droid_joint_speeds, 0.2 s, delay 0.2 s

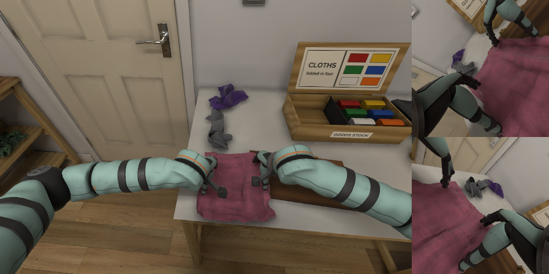R joints 50 47 -52 115 58 -92 87, 496 -125 52, -1 0 -100, 98 18 -1, 81, tips 12 -9 104, 18 88 105, 3 88 105. L joints 60 36 -65 113 56 -97 99, 469 30 45, 0 0 -100, -97 25 0, 81, tips 12 9 103, 18 -88 105, 3 -88 106. Torso joints 220. Base. Head 5 38. Camera 159 7 563, 68 7 -73, 9 -100 -1

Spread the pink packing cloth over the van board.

[-0.07, -0.05, -0.04, -0.09, -0.15, 0.13, -0.06, 0.00, 0.000, 0.000, 0.000, 0.000, 0.000, 0.000, 0.000, 0.000, 0.000, -0.07, -0.02, -0.04, -0.08, -0.13, 0.12, -0.05, 0.00, 0.000, 0.000, 0.000, 0.000, 0.000, 0.000, 0.000, 0.000, 0.000, 0.000, 0.000, 0.000, 0.00, 0.00, 0.00]
